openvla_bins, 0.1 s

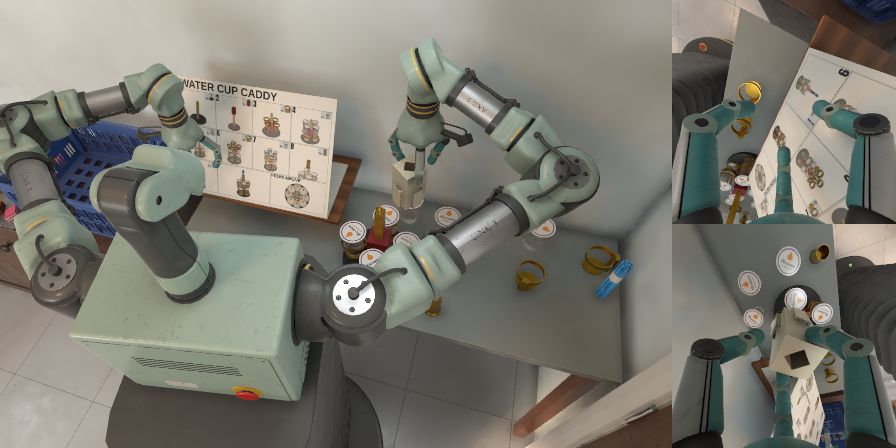R 169 -124 954, 8 58 81, -90 39 -19, 54, tips 0 -34 147, 32 17 147, -31 17 147. L -346 -145 1136, 7 58 81, -58 -64 50, 73, tips 0 45 147, 38 -22 146, -39 -22 147. Base. Camera 1859, -7 -57 -82

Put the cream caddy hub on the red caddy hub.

111 125 133 128 131 132 70 128 128 128 128 128 128 128 128 128 128 128 128 128 128 128 132 128 128 128 128 128 128 128 128 128 128 128 128
